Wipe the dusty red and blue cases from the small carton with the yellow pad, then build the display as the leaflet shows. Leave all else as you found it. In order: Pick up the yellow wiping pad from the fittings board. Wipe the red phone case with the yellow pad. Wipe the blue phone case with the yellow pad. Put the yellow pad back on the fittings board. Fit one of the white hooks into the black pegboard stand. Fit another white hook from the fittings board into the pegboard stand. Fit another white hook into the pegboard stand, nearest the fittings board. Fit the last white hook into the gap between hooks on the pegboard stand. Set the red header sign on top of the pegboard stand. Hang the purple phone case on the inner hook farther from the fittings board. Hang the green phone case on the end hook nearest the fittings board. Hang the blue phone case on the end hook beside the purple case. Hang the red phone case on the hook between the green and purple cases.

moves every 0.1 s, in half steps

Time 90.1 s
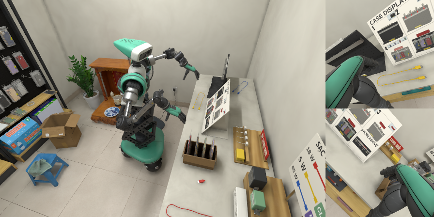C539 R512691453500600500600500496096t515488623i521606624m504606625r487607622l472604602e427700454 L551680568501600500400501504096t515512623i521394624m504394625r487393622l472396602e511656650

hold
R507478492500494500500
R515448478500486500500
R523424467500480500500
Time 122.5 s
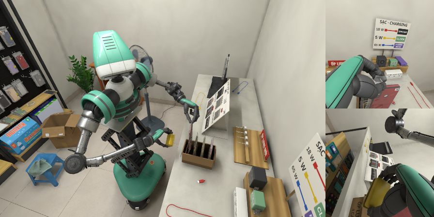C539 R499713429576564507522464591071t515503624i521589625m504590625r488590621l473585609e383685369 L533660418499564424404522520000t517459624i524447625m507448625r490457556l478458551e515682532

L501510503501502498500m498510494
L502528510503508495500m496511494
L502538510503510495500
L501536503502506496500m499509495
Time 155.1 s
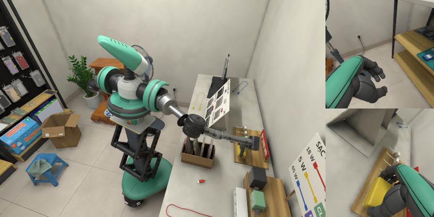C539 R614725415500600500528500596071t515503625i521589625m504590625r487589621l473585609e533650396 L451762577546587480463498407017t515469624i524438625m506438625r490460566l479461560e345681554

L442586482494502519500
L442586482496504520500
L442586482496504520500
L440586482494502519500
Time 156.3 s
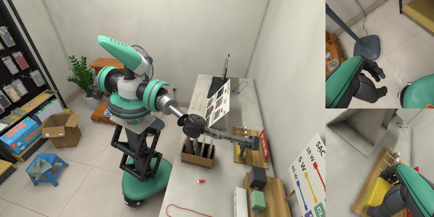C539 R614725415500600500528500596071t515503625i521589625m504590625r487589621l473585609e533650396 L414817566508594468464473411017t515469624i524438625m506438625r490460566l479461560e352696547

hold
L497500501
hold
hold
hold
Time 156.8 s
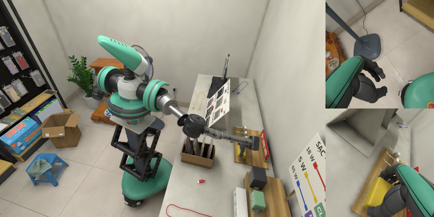C539 R614725415500600500528500596071t515503625i521589625m504590625r487589621l473585609e533650396 L413818566508595468464473411017t515469624i524438625m506438625r490460566l479461560e353697546

R501516498500502500500
R500532496
R499534497
R501526498
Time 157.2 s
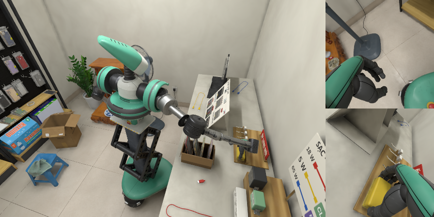C539 R614731415500600500529500596071t515503625i521589625m504590625r487589621l473585609e534651397 L413818566508595468464473411017t515469624i524438625m506438625r490460566l479461560e353697546

R500520500
R500518500e498514504 L500500500
R498512499498500499500e498512499
hold
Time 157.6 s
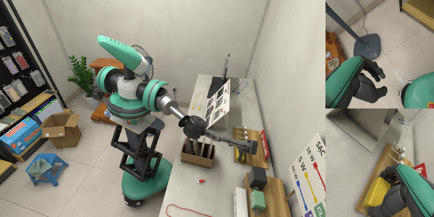C539 R614733415500600500529500596071t515503625i521589625m504590625r487590621l473585609e534654398 L413818566508595468464473411017t515469624i524438625m506438625r490460566l479461560e353697546

hold
Rt501522499i500488500
Rt501516500i500491500m499495500
Rt500505500i500497500m500498500r500499500
Rt500499500i500501500m500501500r500501500
Rt500499500i500501500m500501500r500502500l500502500
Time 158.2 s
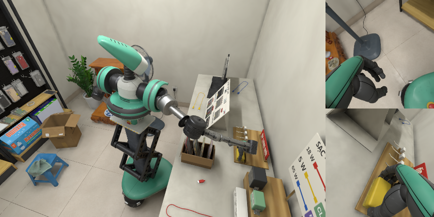C539 R614734415500600499529501596073t515502624i521590625m504590625r487590621l473585609e534654398 L413818566508595468464473411017t515469624i524438625m506438625r490460566l479461560e353697546

Rt500498500i500502500m500502500r500502500l500503500
R500500500t500498500i500502500m500503500r500503500l501501500
Rt500495500i500507500m500506500r500507500l501503500
Rt500495500i500507500m500506500r500507500l500508497
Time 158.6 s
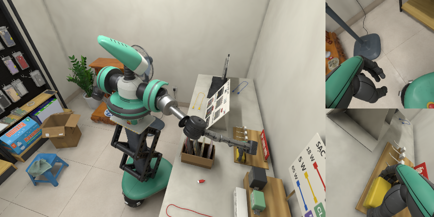C539 R614734415500600500529500596080t515499624i521594625m504594625r487595621l473588609e534654398 L414818566508595468464473411017t515469624i524438625m506438625r490460566l479461560e353697546

Rl500508497
Ri500501500l499507497
R500496500l500503499
R500478500
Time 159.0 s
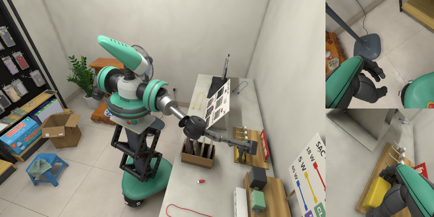C539 R614734415500600500529500596088t515495624i521599625m504598625r487599621l472598606e534654398 L413818566508595468464473411017t515469624i524438625m506438625r490460566l479461560e353697546

R500458500l500501500
R498446499
R498448499
R500468500
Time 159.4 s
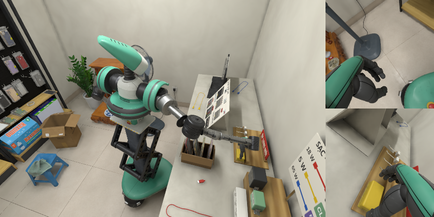C539 R614724415500600499529500596088t515495624i521599625m504598625r487599621l473598605e532650396 L413818566508595468464473411017t515469624i524438625m506438625r490460566l479461560e353697546

hold
hold
hold
hold
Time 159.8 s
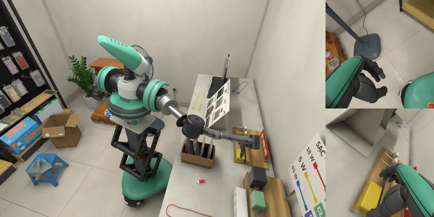C539 R614723415500600500529500596088t515495624i521599625m504598625r487599621l473598605e532650396 L414818566508595468464473411017t515469624i524438625m506438625r490460566l479461560e353697546

Rt500499500i499501500m500494500r500498500
Rt500497500i497503500m500473493r500482499l500493503
Rt500494499i496505499m501452472r501453483l503466502
Rt501494499i496505499m502456455r502446458l507443482
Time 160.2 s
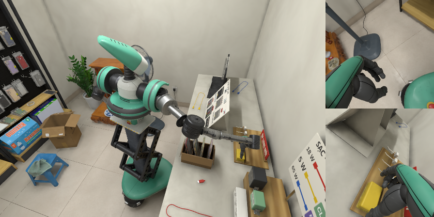C539 R614723415500600500529500596074t515491624i518603625m506558607r488563612l474574610e532650396 L414818566508595468464473411017t515469624i524438625m506438625r490460566l479461560e353697546

Rm500476461r502466452l506452458
Rm500493482r501488468l503478457
Rt500499500m501499492
Rr501500497l499503491
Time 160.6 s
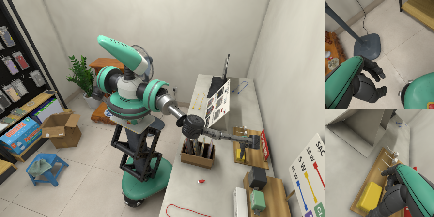C539 R614723415500600500529500596072t515488623i516605624m505544578r489540571l479538565e532650396 L413818566508595468464473411017t515469624i524438625m506438625r490460566l479461560e353697546

Rr501500498l500501496 E499498
Rr500500498l500501497 E492481
Rr500500496l501499498 E481453
E469425
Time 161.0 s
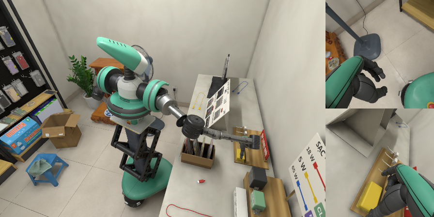C539 R614723415500600500529500596072t515487623i516605624m506544575r490540568l478539560e532650396 L414818566508595468464473411017t515469624i524438625m506438625r490460566l479461560e353697546

Rr500500498 E464413
E468423
hold
hold
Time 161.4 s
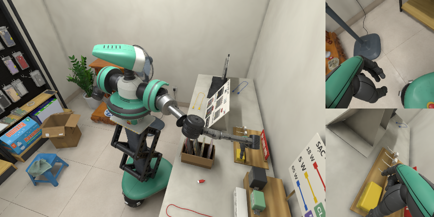C539 R614723415500600500529500596072t515488623i516605624m506544575r490540566l479539560e532650396 L413818566508595468464473411017t515469624i524438625m506438625r490460566l479461560e353697546

hold
hold
hold
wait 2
R524484530498500491500t500506501i500497501
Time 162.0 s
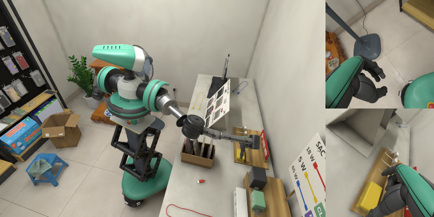C539 R614723415500600500529500596072t515488623i516605624m506544575r490540566l479539560e532650396 L413818566508595468464473411017t515469624i524438625m506438625r490460566l479461560e353697546

R549470562495500485500t500511502i500491502
R562466578494500480500t500515501i500488501
R563474576494500480500i500486500
R559482573494500480500i500489500
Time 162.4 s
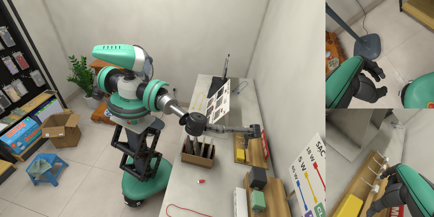C539 R626717428513599496529500596051t515502626i516592625m506544575r490540566l479539560e536648399 L413818566508595468464473411017t515469624i524438625m506438625r490460566l479461560e353697546

R558488571494500480500i499488500
R554496570496500481500t499502498i499487500
R552502569496500483500t500508500i500489500
R543506563497500487500t500512500i500495500
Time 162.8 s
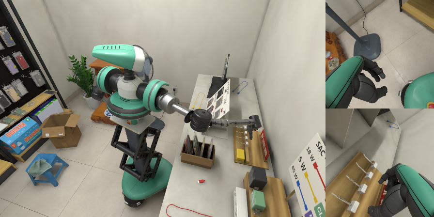C539 R638715443525596492529500596038t515507624i515576625m506544575r490540566l479539560e543648406 L413818566508595468464473411017t515469624i524438625m506438625r490460566l479461560e353697546

R534506559498500491500t500511500i500495500
R523506554499500494500t500510500
R517504551t500501500i500495500m500500499
R512504548t501512498i502484497m500500497r500501498l500501498
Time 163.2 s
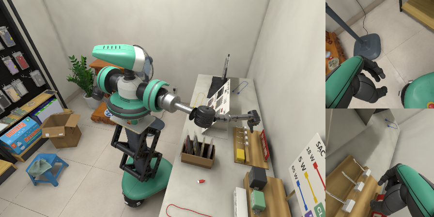C539 R644717453529595491529500596024t515519625i515572626m506544575r490540566l479539560e549648412 L414818566508595468464473411017t515469624i524438625m506438625r490460566l479461560e353697546

R510504547t500503500i500499500m500499500r500501500l500501500
R507508541t500507499i500496499m500500501l500500499
R502512535t500498501i499508501r500500501l500500501
R498514528
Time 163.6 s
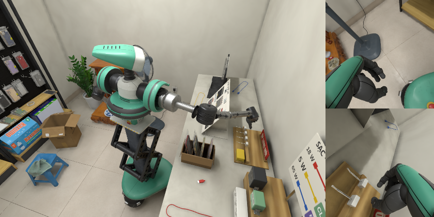C539 R646719463529595491529500596015t515525624i516566625m506544574r490541566l479539559e552649417 L414818566508595468464473411017t515469624i524438625m506438625r490460566l479461560e353697546

R497512524
R497508512t500499500
R499502504
hold
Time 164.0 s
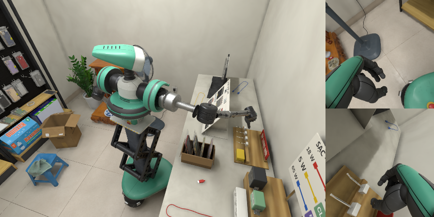C539 R645720467530595491529500596020t515523624i515571625m506544574r490541566l479539560e553649418 L414818566508595468464473411017t515469624i524438625m506438625r490460566l479461560e353697546

hold
R491516502
R485534505
R480544506498498500500
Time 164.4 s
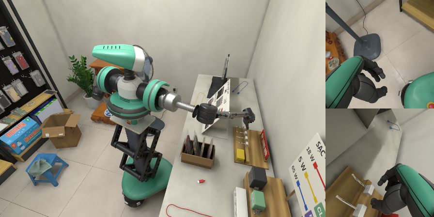C539 R643725467530595491529500596020t515523624i515571625m506544574r490541566l479539560e553649418 L413818566508595468464473411017t515469624i524438625m506438625r490460566l479461560e353697546

R480540506
R487526503500498500500
hold
hold
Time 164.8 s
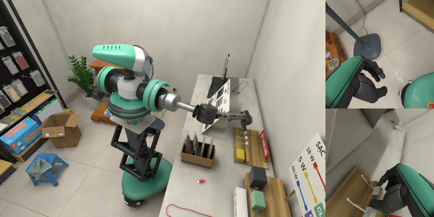C539 R641729468530595491528500596020t515523624i515571625m506544574r490541566l479539560e553650418 L414818566508595468464473411017t515469624i524438625m506438625r490460566l479461560e353697546

Rt500503500i500498500
Rt500505500i500496500
Rt500505500i500496500
Rt500505500i500496500
Rt499500500i499500500
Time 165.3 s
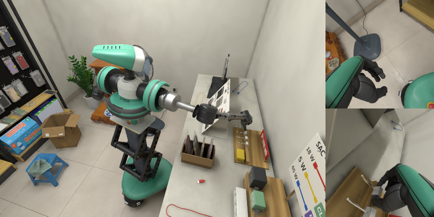C539 R641729468530595491528500596013t516527624i515568625m506544574r490541566l479539560e553650418 L413818566508595468464473411017t515469624i524438625m506438625r490460566l479461560e353697546

Rt500507498i501492498m500500499r500500499l500500499
Rt501516495i502484495m500500497r500500497l500500497
Rt502521493i503480493l501500497
Rt502520493i503480493m500500497r500500497
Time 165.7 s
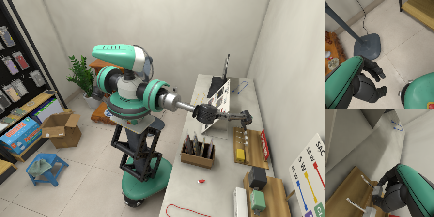C539 R641729468530595491528500596008t515531624i515564625m506544572r490541563l479540557e553650418 L414818566508595468464473411017t515469624i524438625m506438625r490460566l479461560e353697546

Rm500500497r500500497l501501498
Rt502519494i503481494m500500497l501500498
Rt502518494i503482494m500500497r500500497l500500498
Rt501517495i502483495m500500497l500500498
R500494500t501514496i501486496m500500497r500500497l500500498
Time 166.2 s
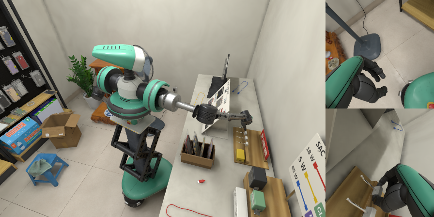C539 R641729468530595491528500596008t515531624i516564625m506544568r490540560l479540554e553650418 L414818566508595468464473411017t515469624i524438625m506438625r490460566l479461560e353697546

R502470500t501513496i501487496m500500497l500501498
R507442497t501512497i502488497m500500497r500501498l500501498
R522422493t501510497i502489497m500501498
R536416486i502490497m500501498r500501499l500501499
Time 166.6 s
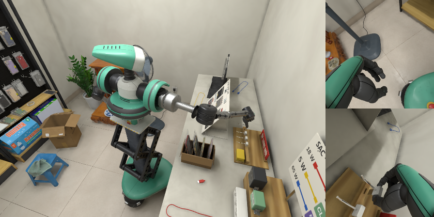C539 R643721467530595491528500596009t515531624i515564625m507544564r490541558l478541552e552648416 L414818566508595468464473411017t515469624i524438625m506438625r490460566l479461560e353697546

R539408480t501509498i501491498r499501499
R536400475t501508498i501492498
R530394474r499501499
R527392480500504500500r500501499
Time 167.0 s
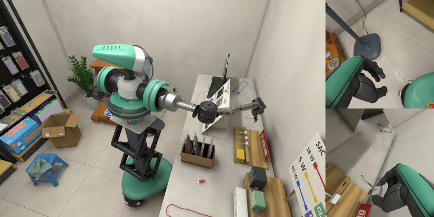C539 R650702463530595491528500596009t515530624i515565625m507545562r490542557l478542551e553647419 L414818566508595468464473411017t515469624i524438625m506438625r490460566l479461560e353697546

R526394502500514500500t501507498i501492498
R522398528498524500500
R519404553498532500500i501493498
R516408567498536500500
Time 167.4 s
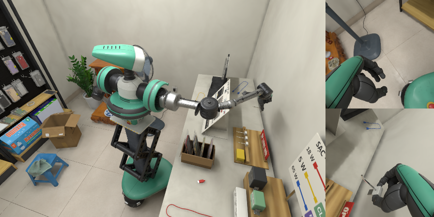C539 R656677466528595487542500591010t515530624i515565625m507545562r490543556l478542551e556645425 L413818566508595468464473411017t515469624i524438625m506438625r490460566l479461560e353697546

R514408575498538498500t500508498i501492498
R512408574498540498500t500509498i501491498e518466564 Le500500500
R512410574498540498500t501510497i502490497
R511414568498538498500t501511498i502489497
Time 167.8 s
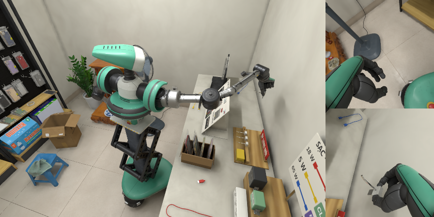C539 R658661479524595480563501578009t515530624i515565625m507545562r490543556l478542551e561638439 L414818566508595468464473411017t515469624i524438625m506438625r490460566l479461560e353697546

R506446544498524498500t501510498
hold
Ri501490497
Rt501509498i501492498
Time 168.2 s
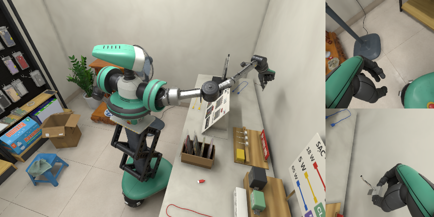C539 R659652486522595476573500568009t515530624i516564625m507545562r490543556l478542551e561634447 L413818566508595468464473411017t515469624i524438625m506438625r490460566l479461560e353697546

Rt501508498
Rt501507498i501493498
R501500504m500500501
R501500504t500506498i500494498r500500501
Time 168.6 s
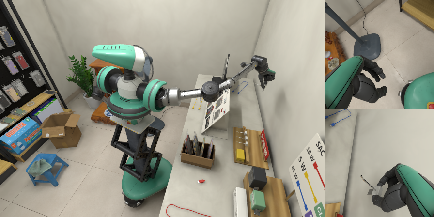C539 R659652486522595476573500568010t515530624i516564625m507545562r490543556l478542551e561634447 L414818566508595468464473411017t515469624i524438625m506438625r490460566l479461560e353697546

Rt501507498i501493498m500500502l500500501
Rt501509498i501491498m500500501
Rt501511497i502489497r500500499
Rt501512497i502488497m500500499l501500499
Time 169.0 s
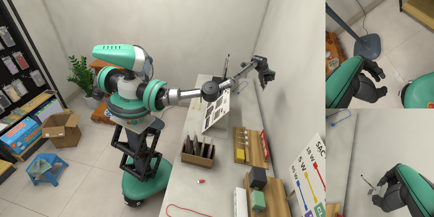C539 R659652487522595476573500568009t515530624i515565625m507545564r490543557l478542552e561634447 L414818566508595468464473411017t515469624i524438625m506438625r490460566l479461560e353697546

Rr500501499 B501500501
Rt501511497i501489497 B505501504
B510501508
Rt501509498i501490498 B516502513
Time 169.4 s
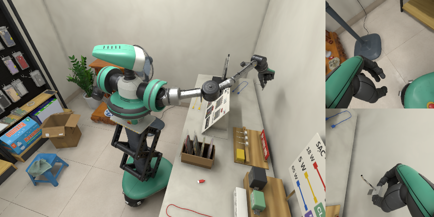C539 R660652490522595477572500569009t515530624i515564625m507545563r490543556l479542551e563634450 L413818567508595469465473410017t515469624i524438625m506438625r490460566l479461560e353697547

Ri501491498 B521503517
Rt500508498 B526504521
Rt500507498i501493498 B530505524
Rt500505499i501495499m500500501r500499501l500500501 B534505527
